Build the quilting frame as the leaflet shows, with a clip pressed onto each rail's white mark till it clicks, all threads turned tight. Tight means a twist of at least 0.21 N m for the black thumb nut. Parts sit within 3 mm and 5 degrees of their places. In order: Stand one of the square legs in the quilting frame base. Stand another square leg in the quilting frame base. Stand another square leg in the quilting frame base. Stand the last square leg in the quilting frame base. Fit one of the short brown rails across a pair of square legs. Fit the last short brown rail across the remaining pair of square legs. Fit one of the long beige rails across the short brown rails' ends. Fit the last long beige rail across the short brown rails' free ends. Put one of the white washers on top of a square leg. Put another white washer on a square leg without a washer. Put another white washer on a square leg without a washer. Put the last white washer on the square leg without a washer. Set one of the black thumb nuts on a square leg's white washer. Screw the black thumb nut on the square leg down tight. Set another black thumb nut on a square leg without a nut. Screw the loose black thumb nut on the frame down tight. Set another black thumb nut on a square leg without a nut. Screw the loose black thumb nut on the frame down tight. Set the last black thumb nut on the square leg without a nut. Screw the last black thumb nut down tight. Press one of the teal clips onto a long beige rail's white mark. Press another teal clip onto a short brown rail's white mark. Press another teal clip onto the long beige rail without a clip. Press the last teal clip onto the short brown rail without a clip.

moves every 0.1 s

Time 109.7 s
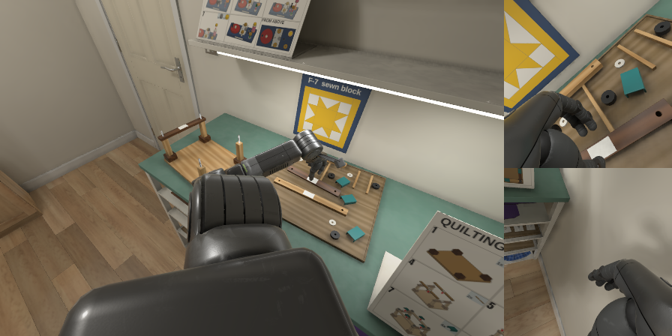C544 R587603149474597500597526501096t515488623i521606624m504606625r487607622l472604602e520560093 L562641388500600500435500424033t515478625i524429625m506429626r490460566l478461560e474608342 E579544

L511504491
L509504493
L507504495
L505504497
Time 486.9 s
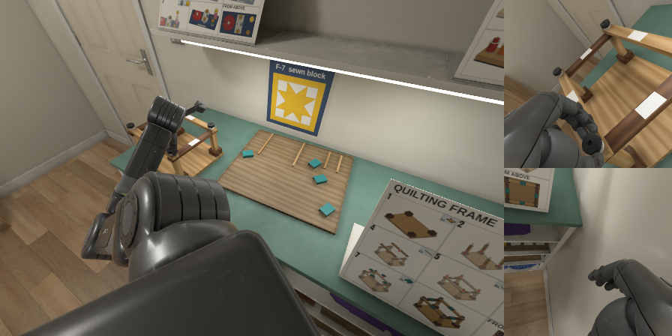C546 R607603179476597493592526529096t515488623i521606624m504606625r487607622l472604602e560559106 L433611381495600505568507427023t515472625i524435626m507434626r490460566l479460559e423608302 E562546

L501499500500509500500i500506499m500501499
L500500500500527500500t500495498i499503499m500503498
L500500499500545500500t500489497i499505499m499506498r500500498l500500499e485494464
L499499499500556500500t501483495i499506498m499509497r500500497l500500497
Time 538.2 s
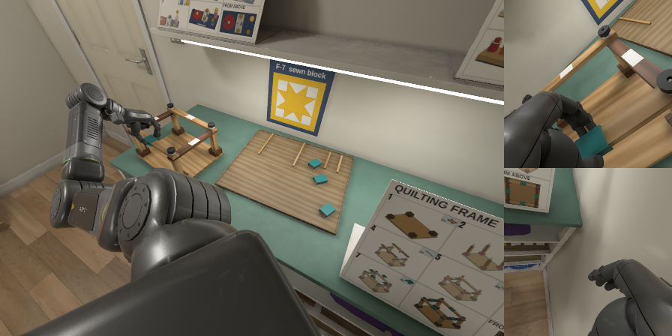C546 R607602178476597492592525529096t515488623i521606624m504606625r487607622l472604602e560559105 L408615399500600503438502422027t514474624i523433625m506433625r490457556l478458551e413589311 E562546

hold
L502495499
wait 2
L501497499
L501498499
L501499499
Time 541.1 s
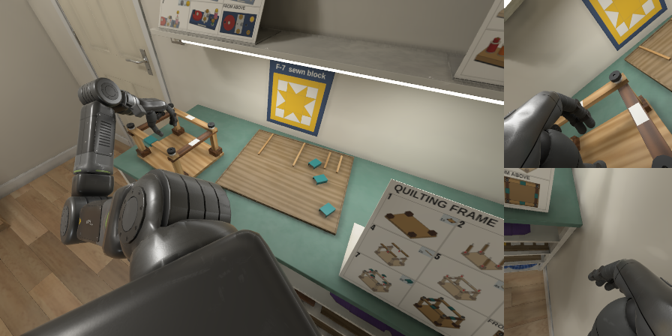C546 R607603179476597492592525529096t515488623i521606624m504606625r487607622l472604602e560559106 L429602399508598517449519416043t515482624i523424626m506424626r490459566l478460559e415596307 E562546

L558492499509489494500
L558494499509489495500r500501500
L558497499509488495500
L558498500509488496500
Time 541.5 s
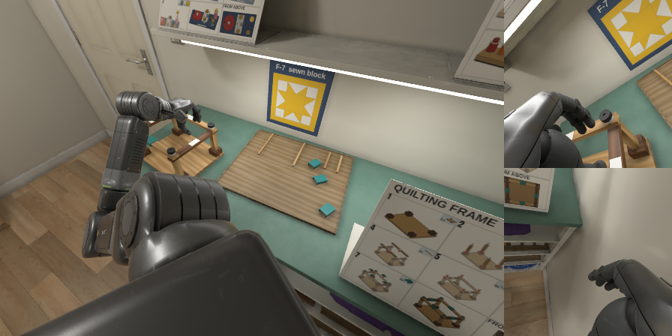C546 R607603179476597492592525529096t515488623i521606624m504606625r487607622l472604602e560559106 L450600399510595530463531413043t515482624i523424626m506424626r490460566l479461560e422607303 E562546

L559499500508488497500
L559499500507487498500
L558501500506487498500
L558502500506486498500
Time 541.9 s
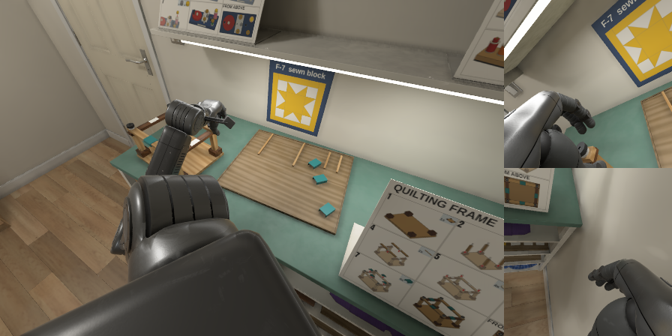C546 R607603179476597492592525529096t515488623i521606624m504606625r487607622l472604602e560559106 L473600399507591541480542411043t515482624i523424626m506424626r490460566l479461560e432615307 E562546

L558503501504486499500
L559503501503486500500
L559504502501486500500
L558506501500486500500
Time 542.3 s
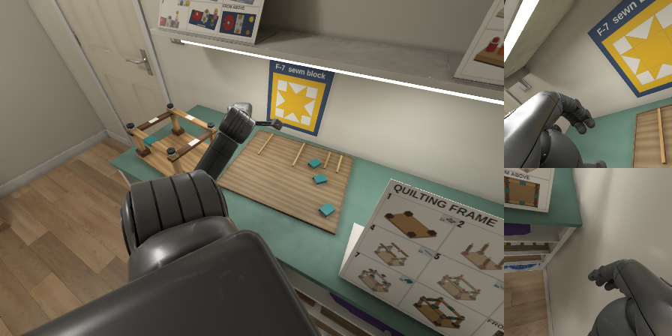C546 R607603178476597492592525529096t515488623i521606624m504606625r487607622l472604602e559559106 L496601399500589546498546411043t515482624i523424626m506424626r490460566l479461560e449620317 E562546

L557508502499486500500
L557509502497486500500
L557510502496487499500
L558512502495487499500
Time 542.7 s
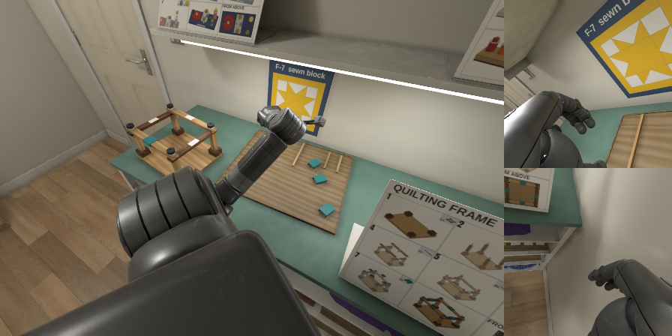C546 R607603178476597492592525529096t515488623i521606624m504606625r487607622l472604602e559559105 L518605399492590542517543411043t515482624i523424626m506424626r490460566l479461560e472620326 E562546

L557514502494488499500
L556516502493488498500
L554519502492488497500
L552521503492489496500
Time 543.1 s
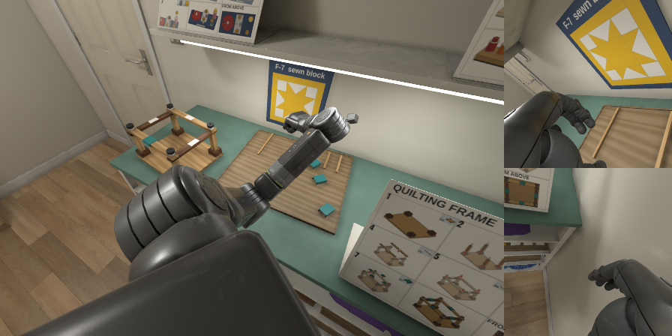C546 R606603178476597492592526529096t515488623i521606624m504606625r487607622l472604602e559559105 L543613400487595530535532412043t515482624i523424626m506424626r490460566l479461560e497616328 E562546

L550525503492489496500
L547530503491490495500
L541536502491491495500
L534541502492491494500
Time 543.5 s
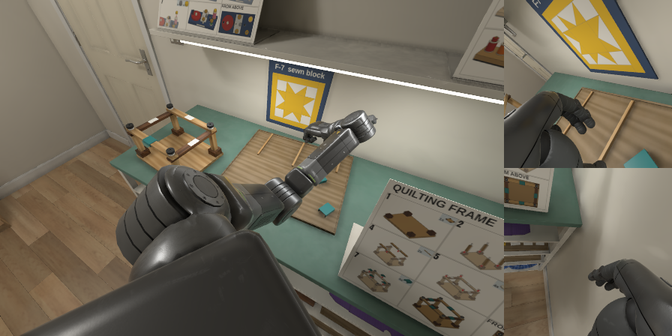C546 R606603178476597493592526529096t515488623i521606624m504606625r487607622l472604602e558559105 L561626400490598516549519415043t515482624i523424626m506424626r490460566l479461560e517609326 E562546

L523540502493493495500
L512535502494495495500
L504524501495497496500
L500512500
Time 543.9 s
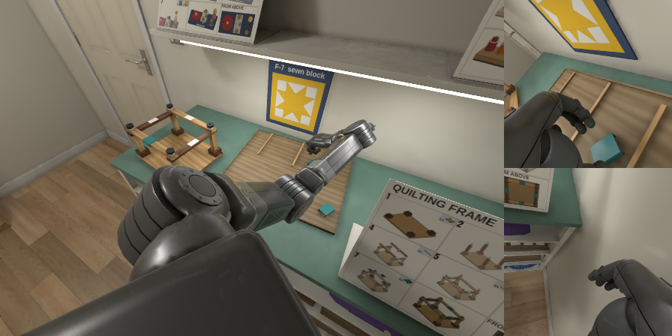C546 R606603178475597493592526529096t515488623i521606624m504606625r487607622l472604602e558559105 L567638400494599508555510417043t515482624i523424626m506424626r490460566l479461560e523605325 E562546

hold
hold
hold
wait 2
L498500502
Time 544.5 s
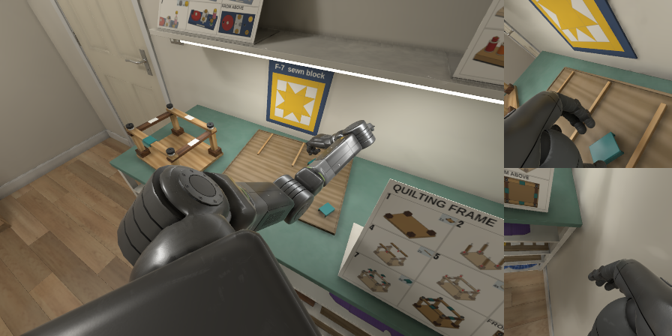C546 R606603178475597493592526529096t515488623i521606624m504606625r487607622l472604602e558559105 L567638400495600508556510417043t515482624i523424626m506424626r490460566l479461560e523605324 E562546

L497500502
hold
hold
hold
L499508501500498500500
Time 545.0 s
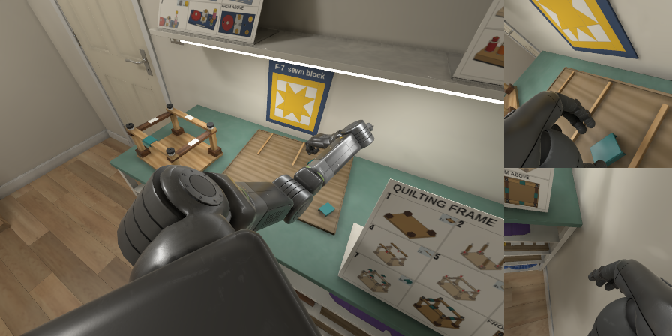C546 R606603178475597493592526529096t515488623i521606624m504606625r487607622l472604602e559559105 L566639400495600508556510417043t515482624i523424626m506424626r490460566l479461560e523605325 E562546

L499515502500497500500
L499518502
L499515501
L499513500
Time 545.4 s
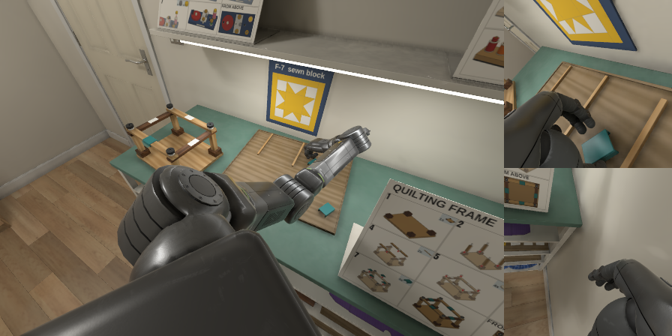C546 R606603178475597493592526529096t515488623i521606624m504606625r487607622l472604602e558559105 L566644401494600508558510419043t515482624i523424626m506424626r490460566l479461560e523605324 E562546

L499509500
L499505501
hold
hold
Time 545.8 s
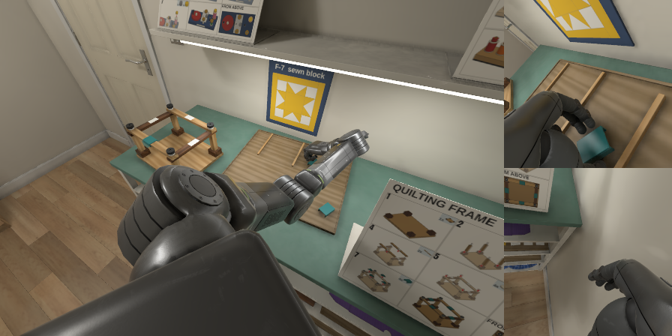C546 R606603178475597493592526529096t515488623i521606624m504606625r487607622l472604602e559559106 L566647401495600508558509419043t515482624i523424626m506424626r490460566l479461560e523605325 E562546

hold
Lt500495500i501505500m500506500
hold
Li500505500m500506500
Lt500495500i500506500m500506500
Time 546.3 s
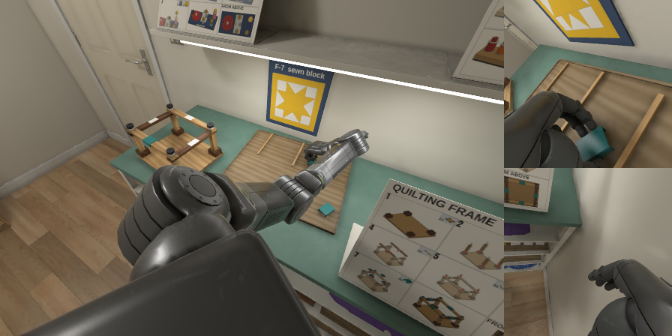C546 R606603178475597493592526529096t515488623i521606624m504606625r487607622l472604602e558559106 L566647401495600508558509419035t515480625i524430626m506431626r490460566l479461560e523605325 E562546

Lt500495500i500506500m500506500
Lt500495500i500506500m500506500
Lt500499500m500501500
Lt501492498i499503499m500503498r500500499l500500499
Lt501486497i499505498m500506497r500500497l500500497
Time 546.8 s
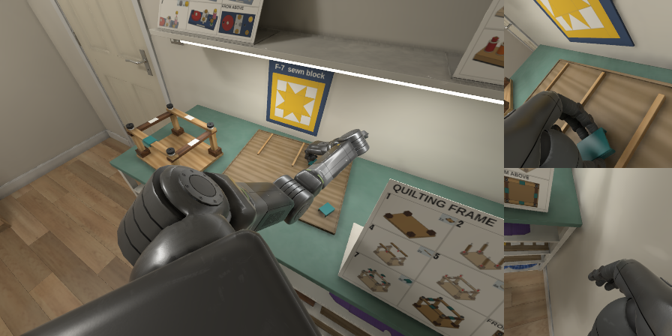C546 R606603178475597493592526529096t515488623i521606624m504606625r487607622l472604602e559559106 L566647401495600508558509419030t515480625i524434626m506434626r490460566l479461560e523605325 E562546

Lt502480496i499507498m500508497l501500497
L499497500t501482496i499507498r500500497
L499490501t501482496i499508498r500500497l501499497
L499479502m500508497r500500497
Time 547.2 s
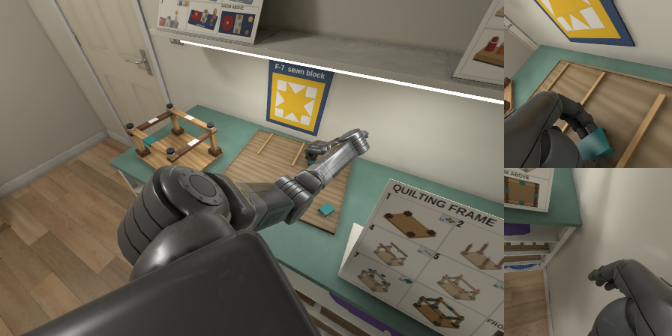C546 R606603178475597493592526529096t515488623i521606624m504606625r487607622l472604602e558559105 L566646400494600508558509419028t515477625i524434625m506434626r490460563l479461556e523605324 E562546

L497471503r500500497e498497506
L489465506500499500500r500500497l500500498e494497509
L477461511500498500500e489498512
L465460517500498500500r500499497l500500498
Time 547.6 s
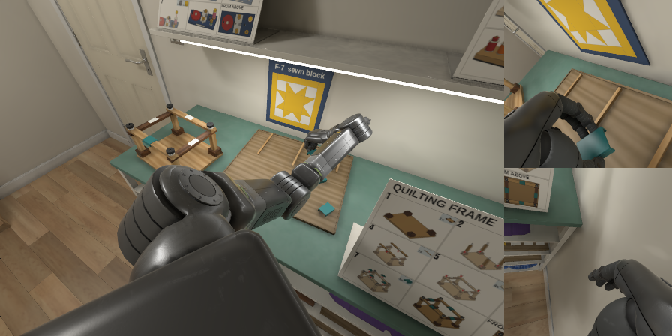C546 R606603178475597493592526529096t515488623i521606624m504606625r487607622l472604602e558559106 L561632403494600508559510420028t515477625i524434625m507434625r490460559l479460554e521604328 E562546

L457467520500498500500
L453473521500497500500
L450477521500497500500r499499499l500499499
L449481520500497500500
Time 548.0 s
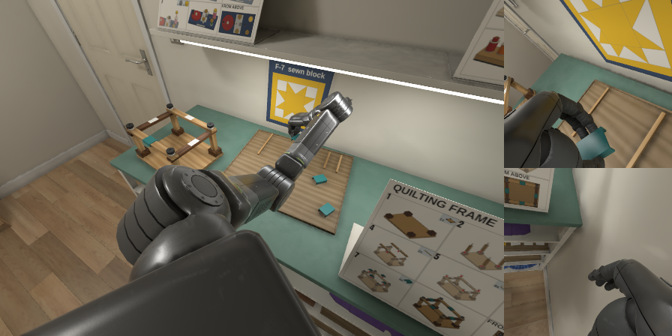C546 R606603178475597493592526529096t515488623i521606624m504606625r487607622l472604602e559559105 L544621411494600508561510422028t515477625i524434625m507435625r490459557l479460552e512605334 E562546

L447483520500497500500
L446485519500497501500t502483496r500498499l500499499
L445487518500497501500
L445488517500497500500
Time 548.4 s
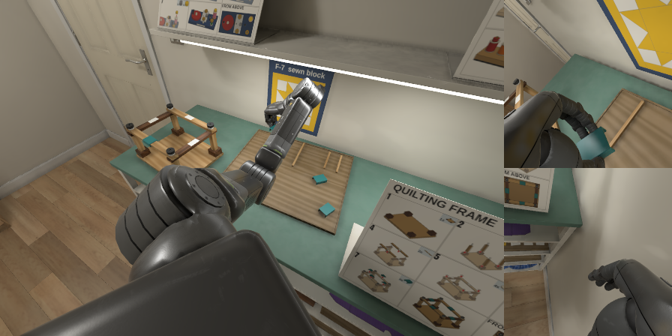C546 R606603178475597493592526529096t515488623i521606624m504606625r487607622l472604602e559559105 L522615419494599508564510424028t515477625i524434625m507435625r490458556l478459551e500605339 E562546

L445490516500497500500
L445491515500497500500
L444492514500497500500e467497509
L445492513500496501500
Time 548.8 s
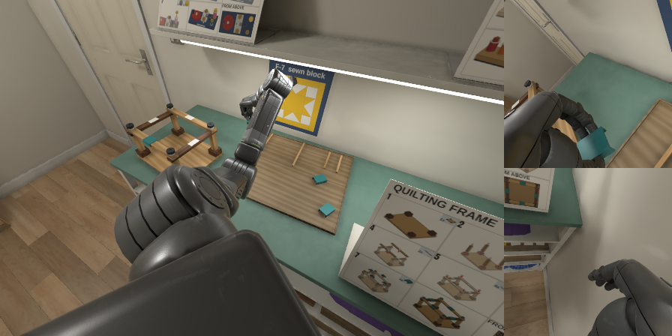C546 R606603178476597493592526529096t515488623i521606624m504606625r487607622l472604602e559559105 L500611425494600507568509427028t515477625i524434625m507435625r490457556l478459551e488605343 E562546

L443493513500496501500
L444495512500497500500
L443495511500497500500
L444495510500497500500
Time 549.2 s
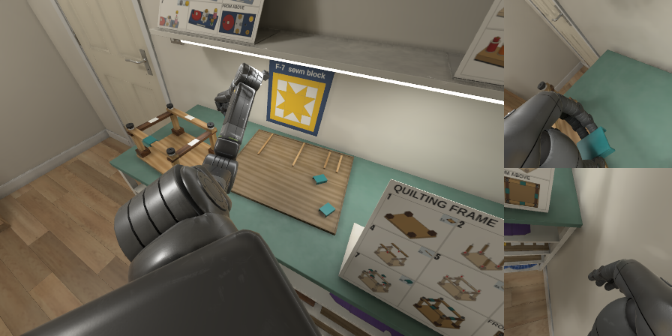C546 R607603178476597493592526529096t515488623i521606624m504606625r487607622l472604602e559559105 L477609430494600507571509430028t515477625i524434625m507435625r490457556l478459551e477603345 E562546

L444496509500496501500
L443497508500496501500
L444498507500497501500
L444498507501497500500
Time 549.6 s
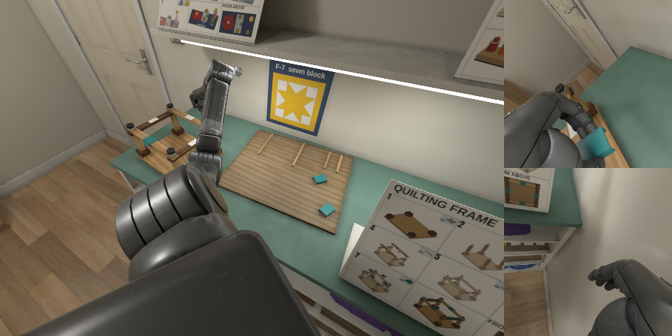C546 R607602178476597493592526529096t515488623i521606624m504606625r487607622l472604602e559559105 L453608434493600506574509434028t515477625i524434625m507435625r490457556l478459551e467600346 E562546

L444498506501497500500
L443498505500497501500
L444499504500497501500
L443500503500497501500e476486501
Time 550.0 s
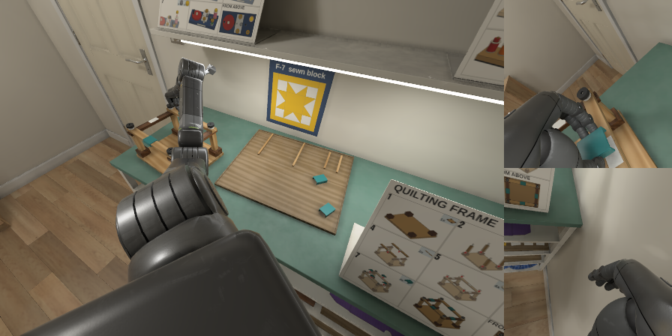C546 R607602178476597493592525529096t515488623i521606624m504606625r487607622l472604602e559559105 L433608436493600506576509436028t515477625i524434625m507435625r490457556l478459551e458596347 E562546

L445502502
L445502501500498501500
L447504500
L454506499501498501500
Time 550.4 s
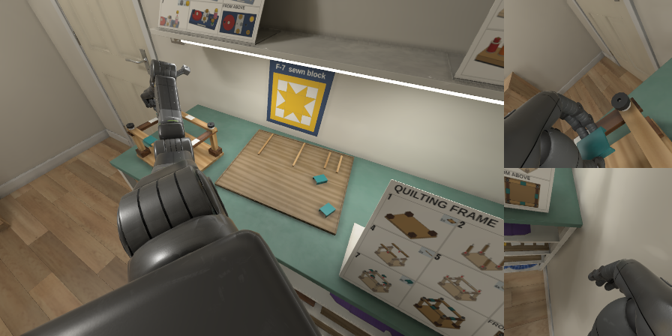C546 R607602178476597493592525529096t515488623i521606624m504606625r487607622l472604602e560559105 L407610437493600505578509439028t515477625i524434625m507435625r490457556l478459551e450589348 E562546

L465509499501498501500
L479508499
L492504499
hold
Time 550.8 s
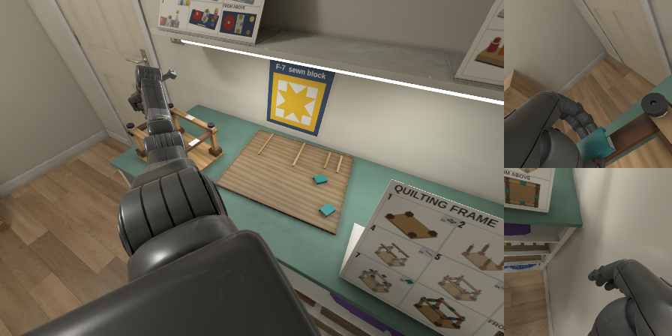C546 R607602178476597492592525529096t515488623i521606624m504606625r487607622l472604602e560559105 L397613437493600506579509440028t515477625i524434625m507435625r490457556l478459551e447586348 E562546

hold
hold
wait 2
L502498499
L503498498
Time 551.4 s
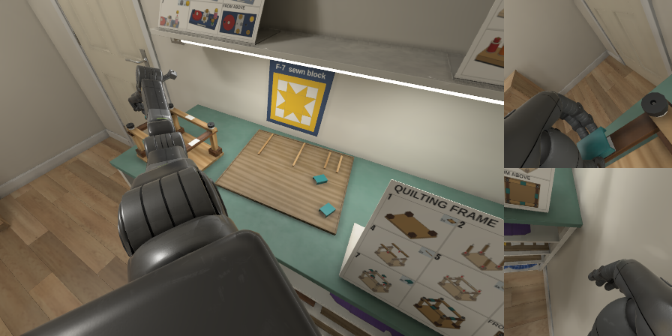C546 R607602178476597492592525529096t515488623i521606624m504606625r487607622l472604602e560559105 L397613437492600506579510440028t515477625i524434625m507435625r490457556l478459551e447586348 E562546

hold
hold
hold
L500498501498501496500
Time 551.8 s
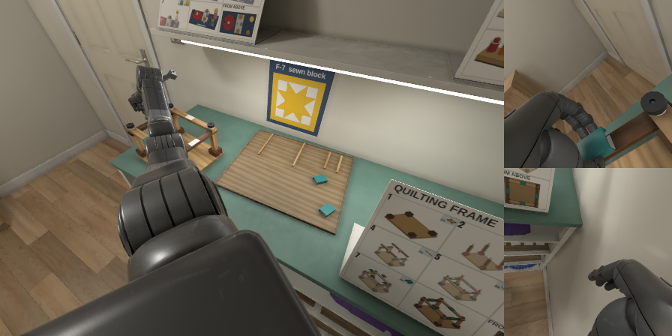C546 R607602178476597492592525529096t515488623i521606624m504606625r487607622l472604602e560559105 L397613437492600506579510440028t515477625i524434625m507435625r490457556l478459551e447587348 E562546

L499498502497503492500
hold
L501499500499501497500
hold
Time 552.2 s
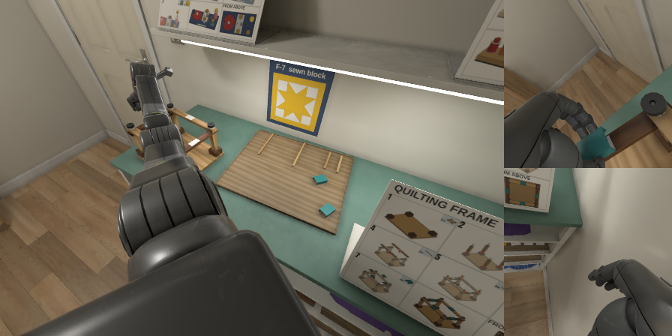C546 R607602178476597492592525529096t515488623i521606624m504606625r487607622l472604602e560559105 L397613437500600503578502438028t515477625i524434625m507435625r490457556l478459551e446582350 E562546

hold
L502498500500500501500
hold
hold
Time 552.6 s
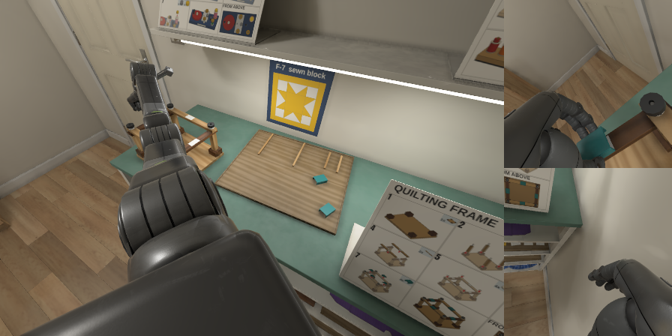C546 R607602178476597492592525529096t515488623i521606624m504606625r487607622l472604602e560559105 L397613437500600503578502438028t515477625i524434625m507435625r490457556l478459551e446581350 E562546

L500502499
L500506499500501499500
L501508499
L501507500
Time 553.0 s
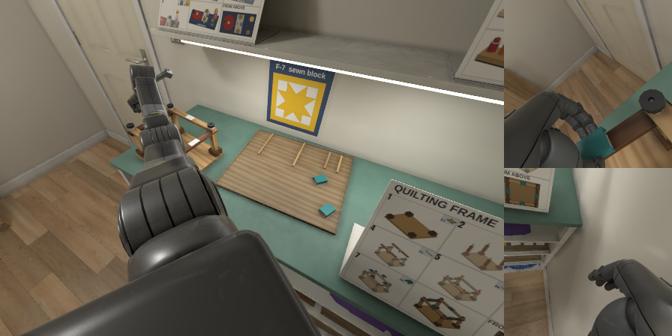C546 R607602178476597492592525529096t515488623i521606624m504606625r487607622l472604602e560559105 L397615437501600503578501437028t515477625i524434625m507435625r490457556l478459551e446582349 E562546

L501506500
L501504500
hold
hold
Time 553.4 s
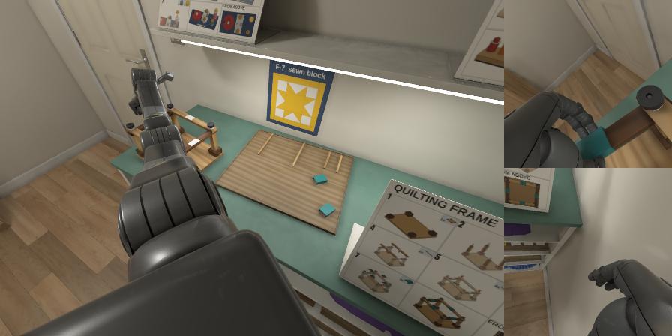C546 R607603178476597492592526529096t515488623i521606624m504606625r487607622l472604602e560559105 L396617438501600503578501437028t515477625i524434625m507435625r490457556l478459551e446582349 E562546

hold
L501501500t501474493i499511497m499512496
L501502500501500500500t502468489i498515495m499515494
L501505499t502467489
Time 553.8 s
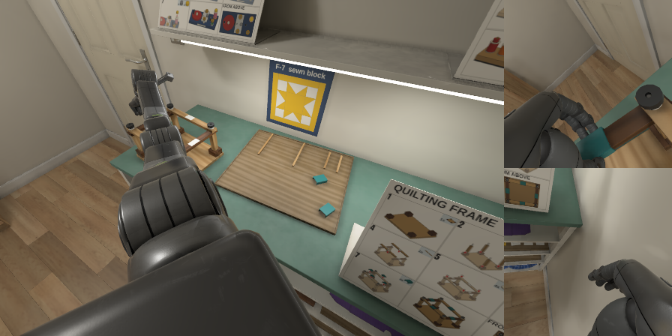C546 R607603178476597492592526529096t515488623i521606624m504606625r487607622l472604602e559559105 L396618438501600503578501437027t515478625i524435625m506436625r490457556l478459551e446583349 E562546

L501507499501501499500t502466488i498515495m499515494
L501509499
L501512499
L501515500
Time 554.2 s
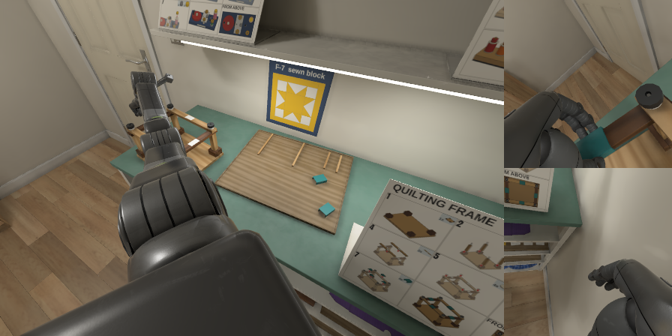C546 R607603179476597493592526529096t515488623i521606624m504606625r487607622l472604602e559559106 L396618438501600505577503436026t515477625i524435625m506436625r490457556l478459551e445584349 E562546

L501517500
L501519500
L501521500
hold
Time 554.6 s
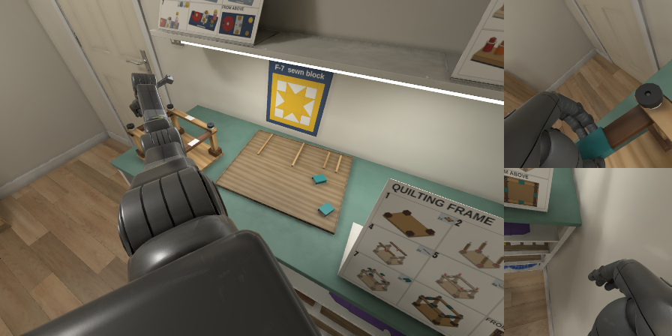C546 R606603179475597493592526529096t515488623i521606624m504606625r487607622l472604602e559559107 L396619439501600506577503437026t515478624i524436625m506437624r490457556l478459551e445584350 E562546

hold
hold
hold
hold
L501514499
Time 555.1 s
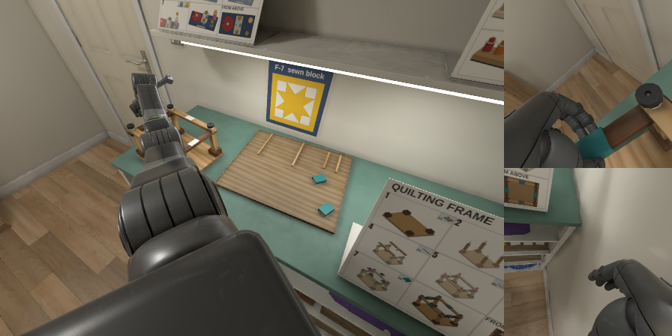C546 R606603179475597493592526529096t515488623i521606624m504606625r487607622l472604602e559559107 L395619439501600506577503437026t515478624i524436625m506437624r490457556l478459551e445583350 E562546

L501509499
L501503499
L501498499
L501495499
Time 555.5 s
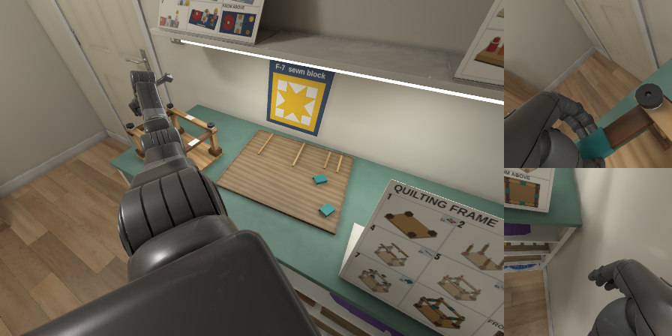C546 R607602178476597492592526529096t515488623i521606624m504606625r487607622l472604602e559559105 L396618437502600504577501436027t515478625i524436625m506436625r490457556l478459551e446584349 E562546

L501493499
hold
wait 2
L501494499
hold
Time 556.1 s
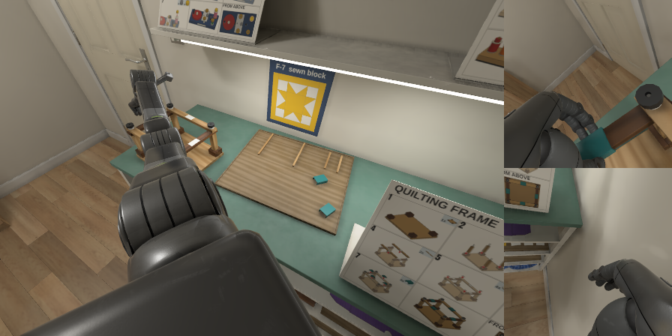C546 R607602178476597492592525529096t515488623i521606624m504606625r487607622l472604602e559559105 L396618437502600504577501437027t515478625i524436625m506437625r490457556l478459551e446584348 E562546

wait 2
L501496500
L501498500
L501499499
L501501499
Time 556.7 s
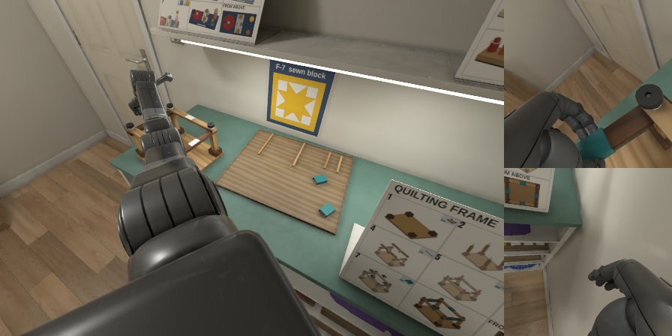C546 R607602178476597493592526529096t515488623i521606624m504606625r487607622l472604602e559559105 L396618437501600504577502437027t515478625i524436625m506437625r490457556l478459551e446584349 E562546

hold
hold
hold
Lt501482496i499507498m500508497
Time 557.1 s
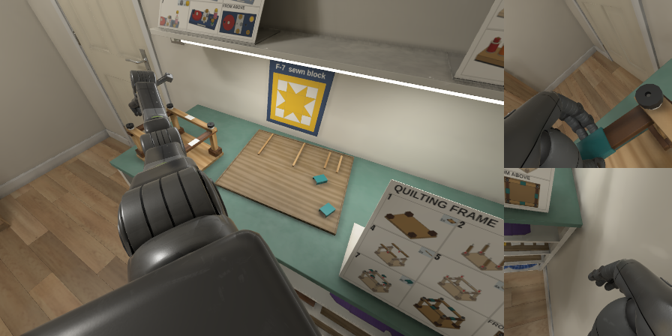C546 R607602178476597492592526529096t515488623i521606624m504606625r487607622l472604602e560559105 L396618437501600504577502437027t515478625i524436625m506437625r490457556l478459551e446584349 E562546

L502499499t500501500i500501500m500501500
Li500499500m500499500
Lt500501500i500498500m500498500
Lt500501500i500498500m500498500
Lt500502500i500497500m500498500
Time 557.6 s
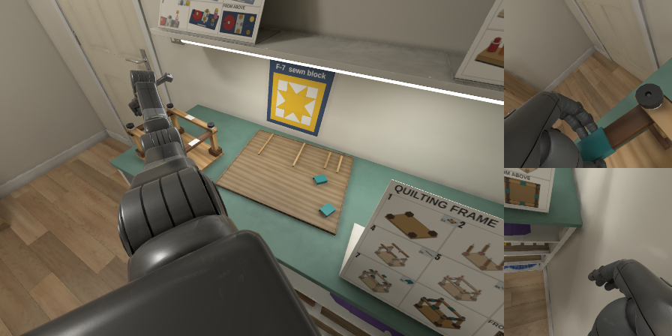C546 R607602178476597492592525529096t515488623i521606624m504606625r487607622l472604602e560559105 L396618437502600504577501436032t515481625i524434625m506434625r490457556l478459551e446584349 E562546

Lt500505499i500491500m500490500r500500503l500500502
Lt500503499r500501504l500501503
Lt500501500r500503505l501502506
Lt500499500r500502505
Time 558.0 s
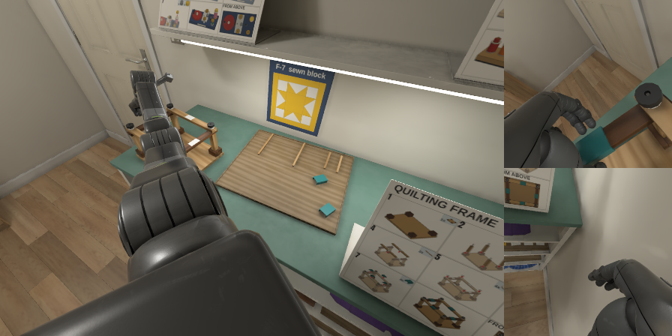C546 R607602178476597492592526529096t515488623i521606624m504606625r487607622l472604602e560559105 L396618437502600504577501436044t515484624i524425625m506425625r490459560l478460554e446584349 E562546

L501493500t500498500r500500504l500500503
L502483500r500499503l500500502
L510475497502500502500r500500502l500500502
L525473491504502505500r500500502l501501502
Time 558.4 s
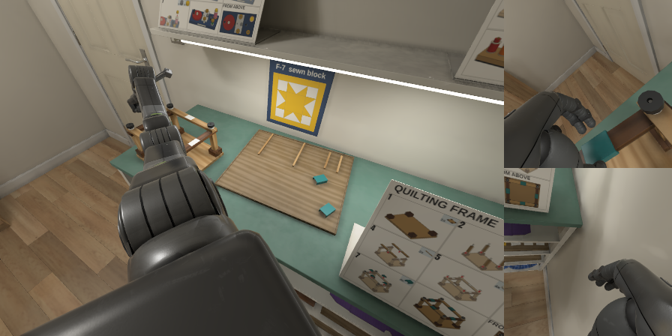C546 R607602178476597492592525529096t515488623i521606624m504606625r487607622l472604602e560559105 L397613437501600505577502436043t515483624i524425625m506424625r490459564l478460558e446584349 E562546

L541477485505503507500
L551482482506504508500r500501501
L558487481506504507500e517540479
L559491480506505507500
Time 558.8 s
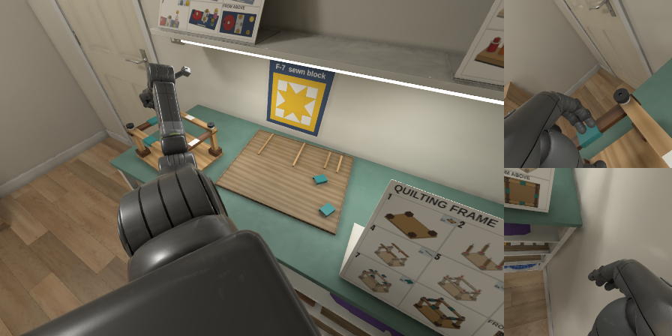C546 R607603178476597492592526529096t515488623i521606624m504606625r487607622l472604602e560559105 L415605431491599514573516434043t515483624i524425625m506424625r490460566l479461559e453600342 E562546

L559493480505505507500
L559495479505505506500
L559496480505505506500
L558497480505506506500
